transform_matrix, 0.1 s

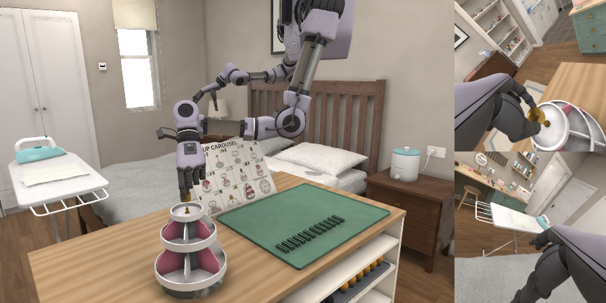R 439 -411 404, 19 2 -98, 98 -7 19, 96, tips 15 -12 123, 26 105 124, 5 106 125, -16 106 122, -40 102 103. L 446 408 273, 0 0 -100, 13 -99 0, 12, tips 15 -28 124, 22 -65 126, 5 -45 63, -12 -43 56, -28 -40 51. Base. Camera 326 1203 603, 1 -96 -26, -100 0 -4
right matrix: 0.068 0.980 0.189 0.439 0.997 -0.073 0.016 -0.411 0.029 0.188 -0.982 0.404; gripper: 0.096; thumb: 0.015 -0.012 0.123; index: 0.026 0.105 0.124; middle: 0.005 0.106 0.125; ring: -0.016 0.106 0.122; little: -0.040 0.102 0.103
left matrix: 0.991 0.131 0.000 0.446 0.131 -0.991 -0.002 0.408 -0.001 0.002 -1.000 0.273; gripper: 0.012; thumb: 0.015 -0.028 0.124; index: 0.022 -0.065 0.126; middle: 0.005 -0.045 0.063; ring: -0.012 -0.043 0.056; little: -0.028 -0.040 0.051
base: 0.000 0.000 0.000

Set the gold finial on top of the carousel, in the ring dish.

right matrix: 0.066 0.980 0.187 0.439 0.997 -0.070 0.015 -0.412 0.028 0.186 -0.982 0.404
left matrix: 0.991 0.131 0.001 0.446 0.131 -0.991 -0.003 0.407 0.000 0.003 -1.000 0.273; gripper: 0.000; thumb: 0.016 -0.038 0.122; index: 0.021 -0.055 0.123; ring: -0.012 -0.042 0.056; little: -0.027 -0.040 0.051
base: 0.004 0.004 -0.004
